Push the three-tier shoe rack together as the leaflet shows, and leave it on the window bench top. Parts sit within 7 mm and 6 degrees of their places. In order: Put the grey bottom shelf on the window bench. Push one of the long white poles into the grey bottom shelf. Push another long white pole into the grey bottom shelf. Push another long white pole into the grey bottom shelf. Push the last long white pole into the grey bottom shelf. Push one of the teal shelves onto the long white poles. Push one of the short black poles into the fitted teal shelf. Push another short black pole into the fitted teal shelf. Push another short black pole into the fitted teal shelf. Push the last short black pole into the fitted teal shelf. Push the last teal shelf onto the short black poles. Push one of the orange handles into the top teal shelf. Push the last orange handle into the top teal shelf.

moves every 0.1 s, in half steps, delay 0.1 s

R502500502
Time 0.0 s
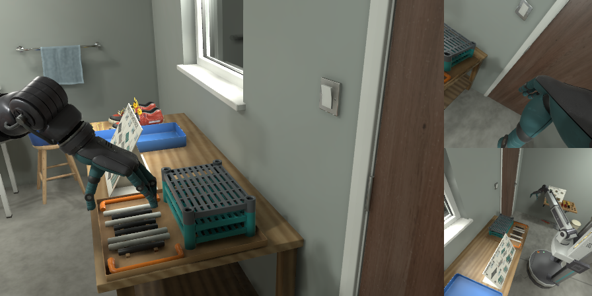C520 R451592419500600500598500521093t515490622i521603619m504605623r487605619l472601598e405550423

R502496500
R502484500e500484498
R502470502e500470500
R502456502e500456500
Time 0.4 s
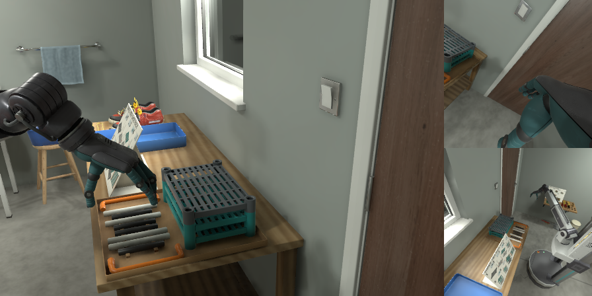C520 R451590419500600500598500521093t515490622i521603619m504605623r487605619l472601598e405549422

R500448502e500448500
R500444500e500446500
R502452500e502454498
R502454500e500454498
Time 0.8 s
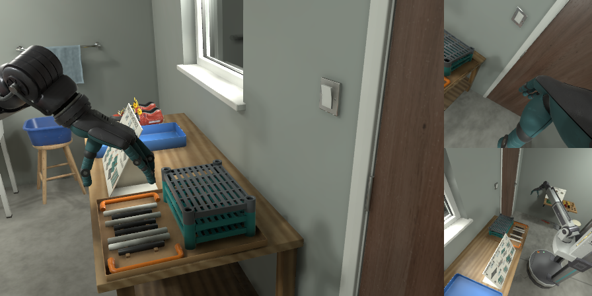C520 R451578419500600500598500521093t515490622i521603619m504605623r487605619l472601598e405538423

R502460502e500460500
R502466502e500466500
R502470502e500468500
R502466502e500464500
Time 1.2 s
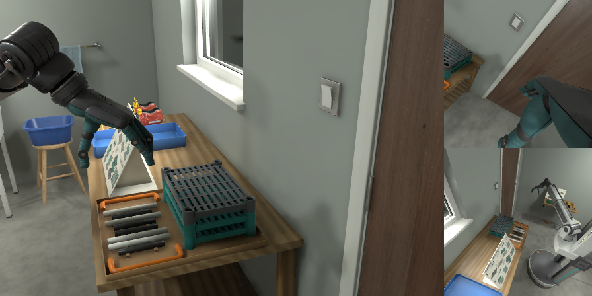C520 R451570419500600500598500521093t515490622i521603619m504605623r487605619l472601598e406529423

R502466502e500464500
R502476500e500474500
R502490500
hold
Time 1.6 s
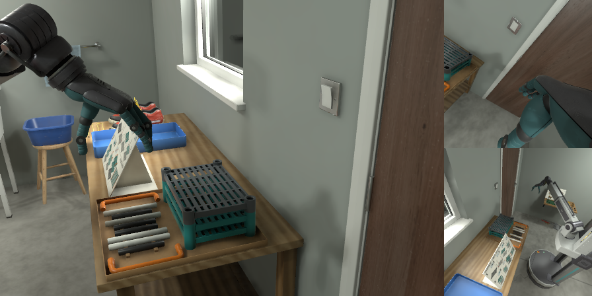C520 R451564419500600500598500521093t515490622i521603619m504605623r487605619l472602598e406522423

hold
hold
hold
B501499500
B508494500
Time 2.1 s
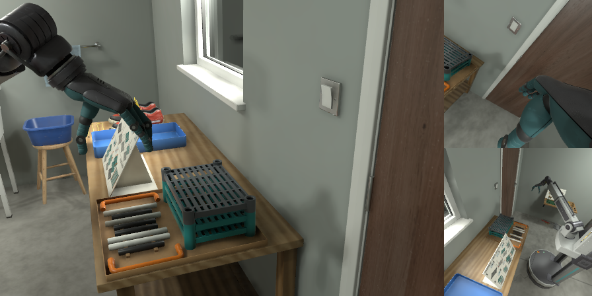C520 R451564419500600500598500521093t515490622i521603619m504605623r487605619l472602598e405522423

B520486500
B532478500
B541472500
B544469500
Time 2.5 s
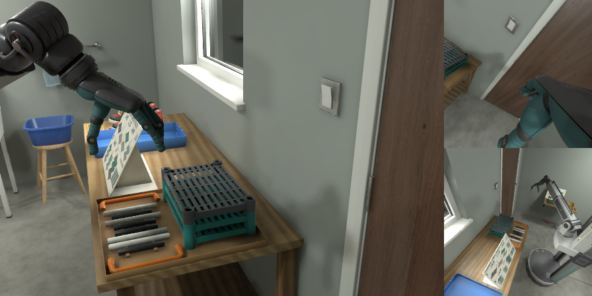C520 R459564416500600499598500521093t515490622i521603619m504605623r487605619l472602598e415522419

R498498500 B544469500
B539472500
B531478500
B519487500
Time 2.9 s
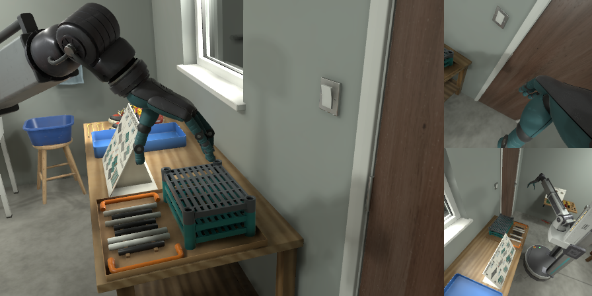C520 R479564407500600500598500521093t515490622i521603619m504605623r487605619l472602598e435522410

hold
hold
hold
hold
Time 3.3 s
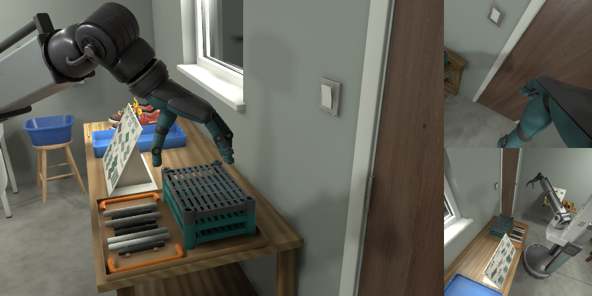C520 R486564405500600500598500521093t515490622i521603619m504605623r487605619l472602598e440522408

hold
hold
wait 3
Ri501500500m501500500r500487503l500496502
Ri502500500r500461499l501477507
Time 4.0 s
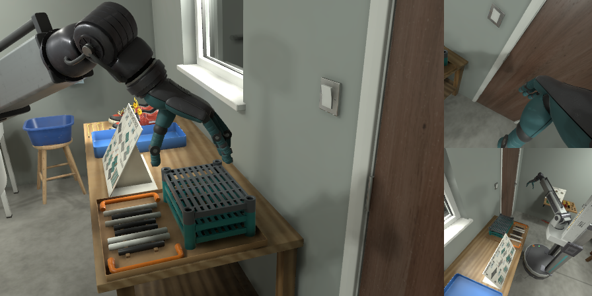C520 R486564404500600500598500521093t515490622i521603619m504605623r487605619l472602598e440522408

Rm502500500r502436478l506449499
Ri502500500r503442462l509441480
Rr503464461l508454468
Rr502487475l505478474
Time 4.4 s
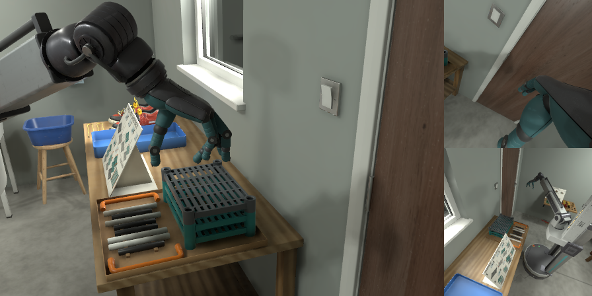C520 R486564404500600500598500521093t515490622i523603619m506605623r489545604l476555600e440522408

Rl502494488
Rt500501500m500499500r501499495l502498493
R500508512502506502500t500505500i500496501m500496500
R500518528502514506500t500508500i500493502m500492500r500500499
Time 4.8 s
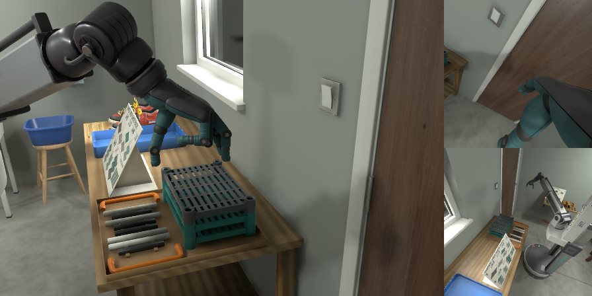C520 R486564404500600500598500521093t515490622i524603619m506605623r491532580l480533575e440522408

R497536554504526510500t500510500i500491503m500490500
R495552580508536514500t500511500i500493502m500489500
R493562596510544516500t500511500i500493502m500489500
R493566602510550518500t500511500i500492501m500488500
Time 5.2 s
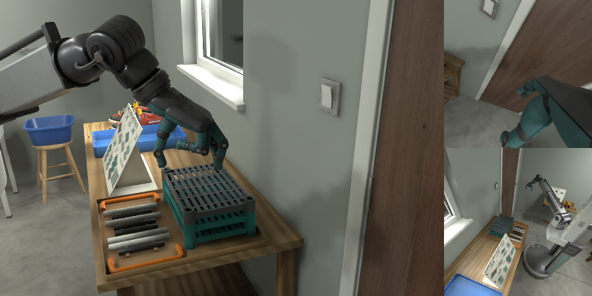C520 R484571415493600504600507503079t515501622i524595622m506595623r491532578l481532571e440528420

R491568604510550518500t500510500i500490501m500494500
R491568604512550518500t500506500m500495500
R491568600512550518500t500499500i500494500m500497500
R491568602512552520500t500498500i500497500
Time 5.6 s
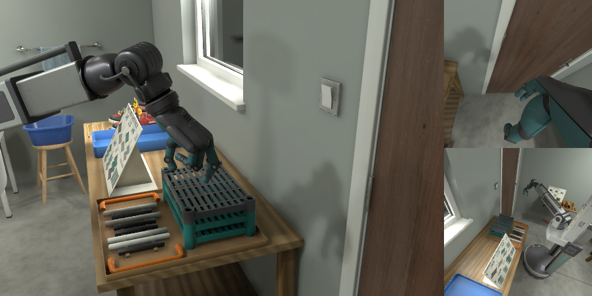C520 R482586438484597516592520468057t515512622i524584623m506585623r491532578l481532571e440538443

R491568602510550520500t500499500
R491570604510550520500
R491568600512550518500t500507499i499496500m500495499r500499498l501500499
R489568602512552518500t500502500i499500500m500499500r500500499l501500500
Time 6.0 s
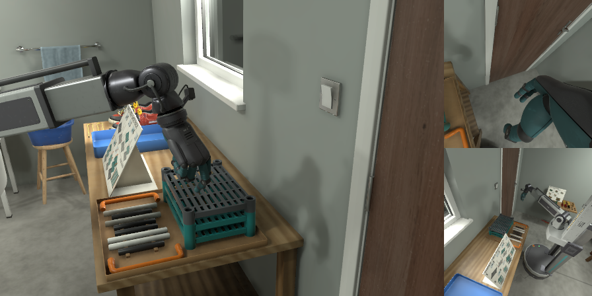C520 R479600460480593531570535439056t515511622i524582623m506582623r491532578l481532571e443549463

R489568600512550518500i500501500
R489568600512550520500
R489568600512550520500
R489568602512552518500
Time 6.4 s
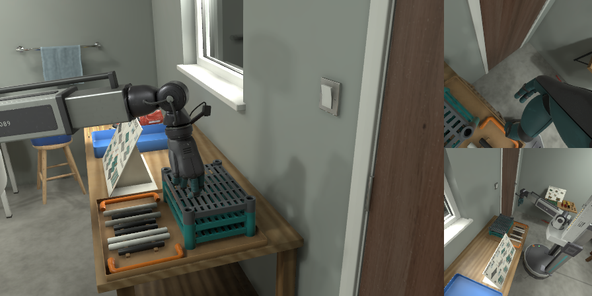C520 R477615483482587546538549421052t515514622i524581623m506581623r491532578l482532571e447561481

R487568600512550518500
R487568598512550518500
R491566582510542516500
R493564564508532512500
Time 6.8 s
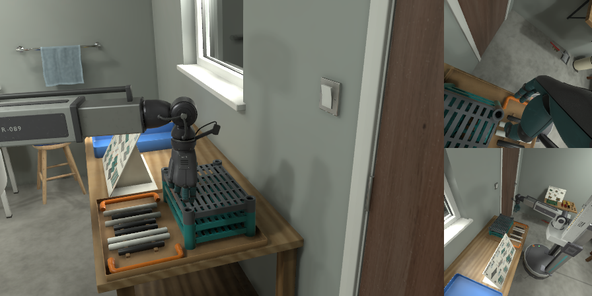C520 R474630505491581558500558418053t515513622i524582623m506581623r491532578l482532571e450573496

R496550538504518508500
R500534516502508504500
R502516502
hold
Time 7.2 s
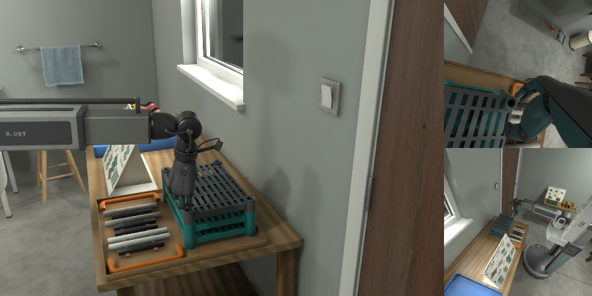C520 R473641515496579561483560422053t515513622i524582623m506581623r491532578l482532571e452582503

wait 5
R502500498
hold
hold
R498518496
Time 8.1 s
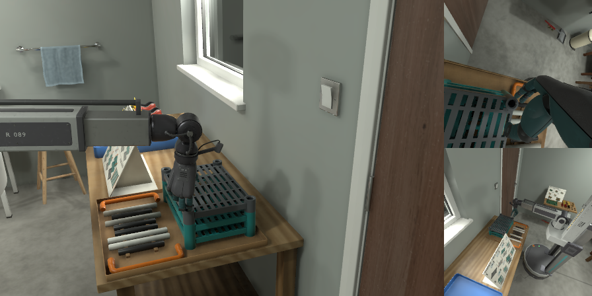C520 R473641515496579561483560422053t515513622i524582623m506581623r491532578l482532571e452583502

R496538494502502502500
R496550494
R500552496500500500500
R500544500
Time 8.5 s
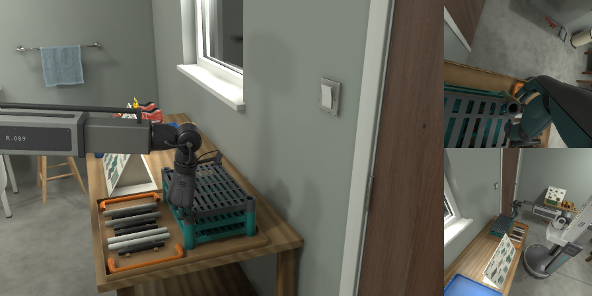C520 R472650514496578562482561423053t515513622i524582623m506581623r491532578l482532571e451589501

R500532500t500501500i500499500m500498500
R502520500t500505500i500495500m500495500
R502512498
R500506498i500496500m500495500
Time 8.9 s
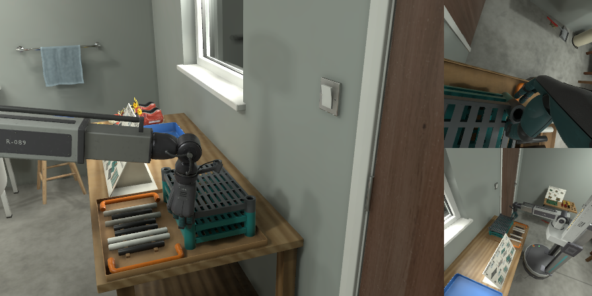C520 R472656514496578562482560422048t515516622i524579623m506578623r491532578l482532571e451595501

R500504498t500497500i500495500m500495500
Ri500495500m500495500
Ri500495500m500495500
R502502500t500504500i500498500m500499500
Rt500511499i500497500m500498499r500499498l501500498
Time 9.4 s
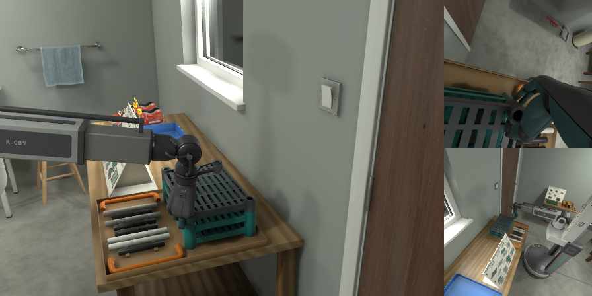C520 R472656514496578562482560422045t515513622i524574623m506572623r491532578l482532571e451596501

Rt501512498r500499496l501499497
Rt501513498i499495500m500495499l502499496
Ri499494499m500494499r500499496l502499496
Ri499493499r500499496
Rt501513498r500499496l501500497
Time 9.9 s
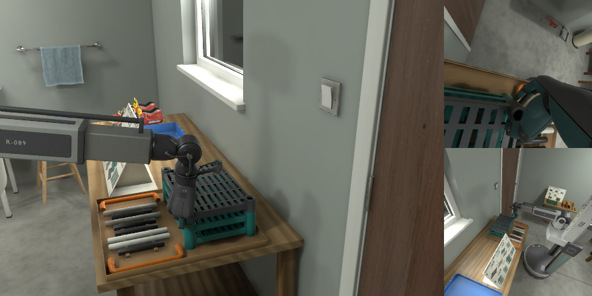C520 R472656514496579562482560422042t515515622i524573623m506572623r492530574l483531566e451596501

Rt501515497i499493499m500494498r500499496
R502496500502500500500t501516497i499492499m500493498r500499496l501500497
R502488500t501517497r500499496
R500476500502500500500t501517497i499490499m500492498r500499496l501500497
R500466500504500500500t501518496i499489498m500491497r500500496
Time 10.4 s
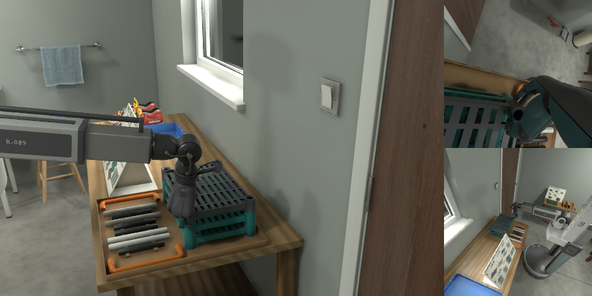C520 R472655514496578562482561422041t515516622i524574623m506571623r492529569l483531562e451595501

R500462500t501519495m500490497l501500498
R502462498t500520495i499488498r500500497l501500498
R502472498
R502484498t499520495r499500497l501501498
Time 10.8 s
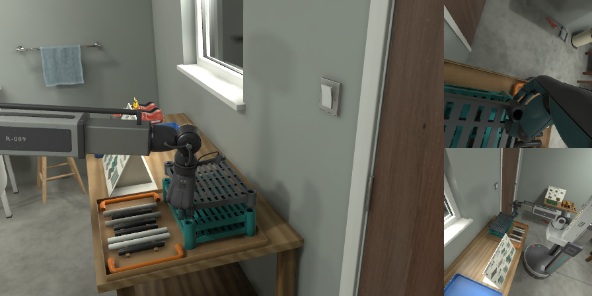C520 R472649514496578562482561423041t517517622i524574623m505571623r492529567l483530559e451589501

hold
hold
hold
R500492502
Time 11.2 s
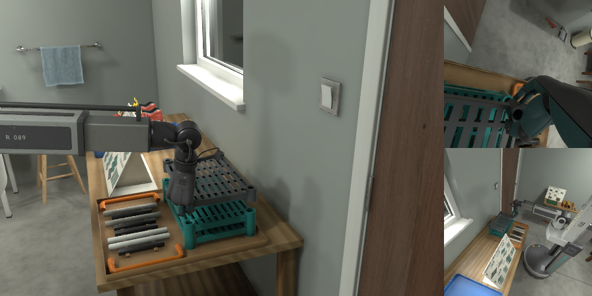C520 R472646514496578562482561423040t516517622i524574623m505571623r492529564l483531557e451587501

R500486504504500498500
R496484514
R494484528
R493486546506502500500
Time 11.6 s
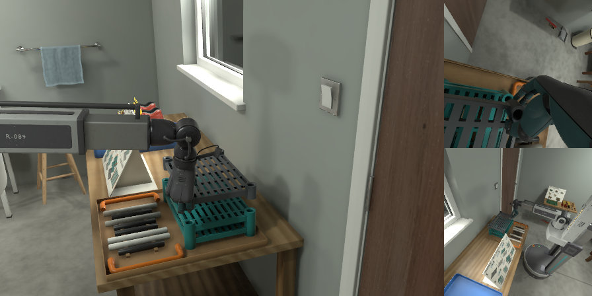C520 R472644515496578562483561423040t516517622i524574623m505571623r492529564l483531557e450585502

R489488560
R485490576
R483496592504500500500
R483502602506500500500
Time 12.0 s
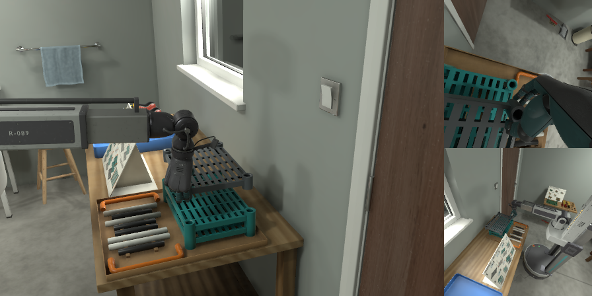C520 R469642528497577563482562424040t516517622i524574623m505571623r492529564l483531557e448583513

R483506606
R485508606t498519495i498487498m501491497
R485508608
R485508606506498500500
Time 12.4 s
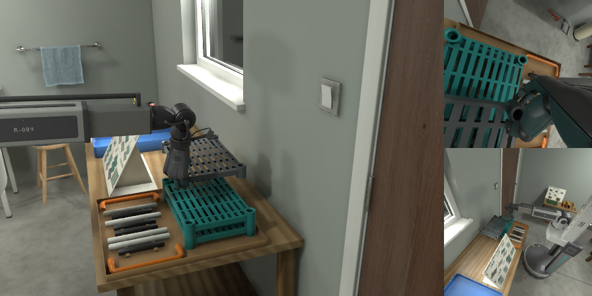C520 R465643551497577564482562424040t516517622i524574623m505571623r492529564l483531557e446584532

R487510606506496500500
R489510608
R489508608504496498500
R487508606
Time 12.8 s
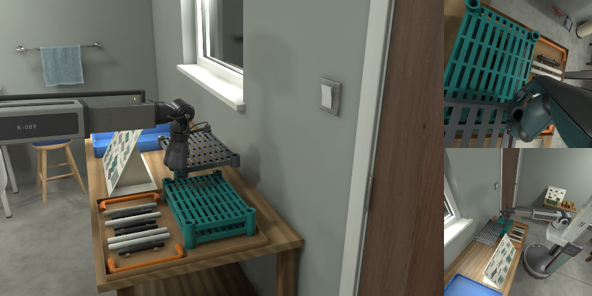C520 R462645575495577564483563424040t514517622i524574623m506571623r492529564l483531557e444587552

R487510606506496500500t501519495
R487512606
R485516602504496500500
R479524594504494500500
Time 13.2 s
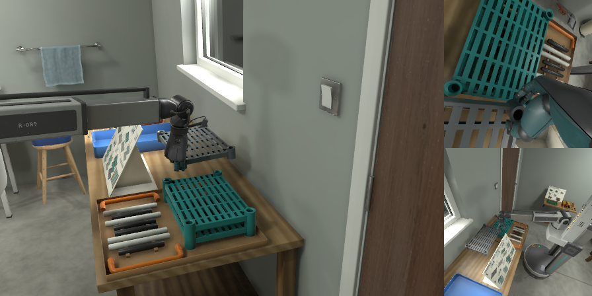C520 R459648599494576564485563424040t514517622i524574623m506571623r492529564l483531557e443589573

R475534588504494500500
R473542576504494498500
R473550564504494498500
R473556550504494500500
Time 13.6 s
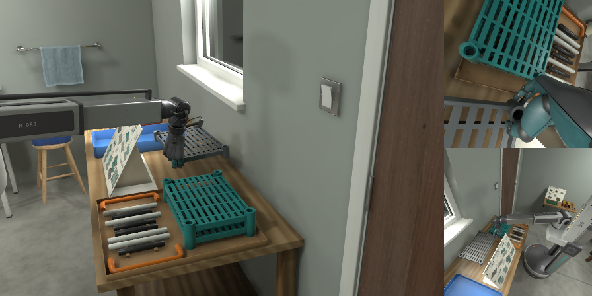C520 R454656619491576564489563423040t515517622i524574623m506571623r492529564l483531557e440596591

R476554538504494500500
R484548524
R488538514502498500500
R494526506
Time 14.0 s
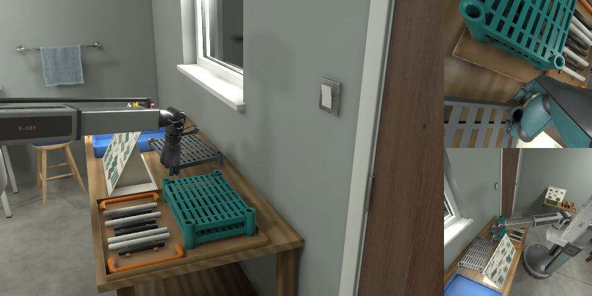C520 R449667628489576564492563423040t515517622i524574623m506571623r492529564l483531557e436606600

R500514500t502519496
R502506498
hold
hold
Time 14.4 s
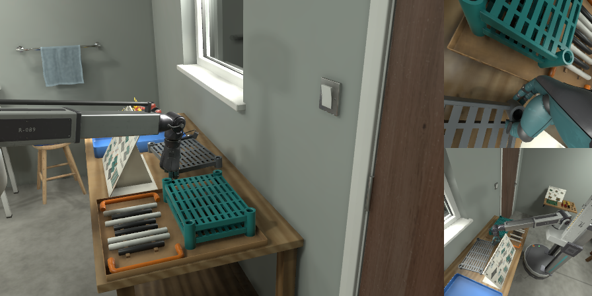C520 R448672629489577563492563422040t515517622i524574623m506571623r492529564l483531557e435610601

hold
hold
Rt499520495
hold
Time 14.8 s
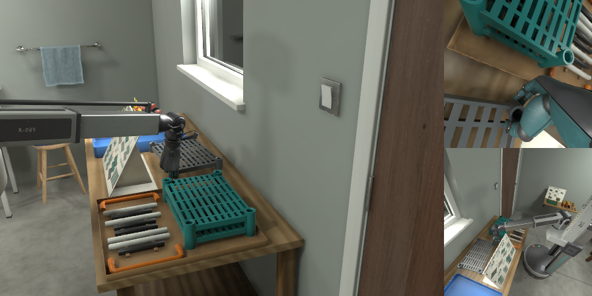C520 R448672629489577563492563422040t517517622i524574623m506571622r492529564l483531557e436610601

R502506494504500502500
R502518492
R502528494502500502500
R502530498
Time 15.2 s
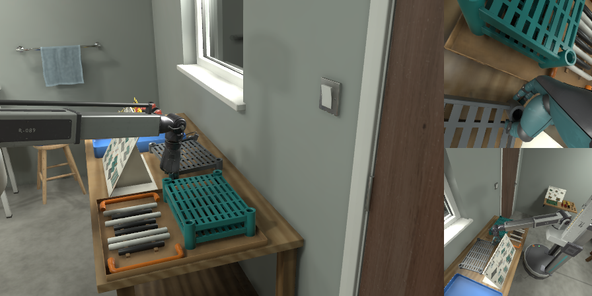C520 R448674628488576563491563423040t516517622i524574623m506571622r492529564l483531557e436612600

R502522498
R500512498
hold
R500508500i498490498m500493498
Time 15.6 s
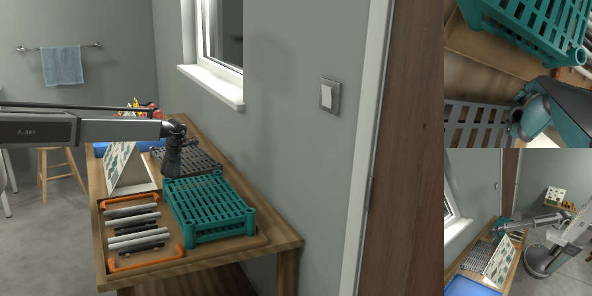C520 R448678628488577563491562422040t516516622i524572623m506570622r492529564l483531557e437616601

hold
hold
R500504502502498502500t500516497i499494499m500496499r500500499
R500502502t500506499i500498500m500499500l501500500
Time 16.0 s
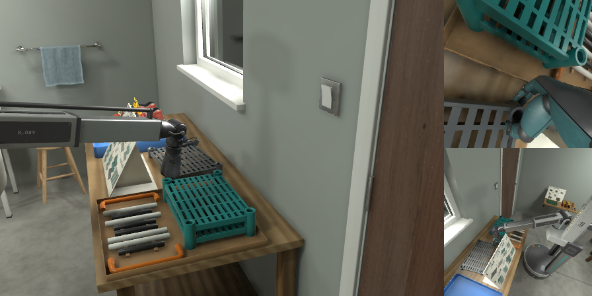C520 R448679628488577563491562422040t515515622i524571623m506569622r492529564l483531557e436616601

Rt500499500i501500500m500501500r499500500l499500500
R500500500504500500500i500501500r499500500l500500501
R500496500m500501500r499500500l501500500
R500490500t500500499i500501500m500502500r501500500l501500500
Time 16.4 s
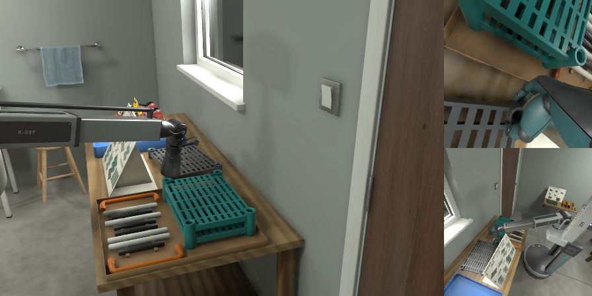C520 R448678628487577562492562422043t515513623i524572623m506570622r491529564l482531557e437616601

R500472498t500497499i500503500m500503500
R502454498i500504500m500504500
R502446498t500498500r500500501l500500501
R500448498t500502500i500504500m500506500r499501507l500500505
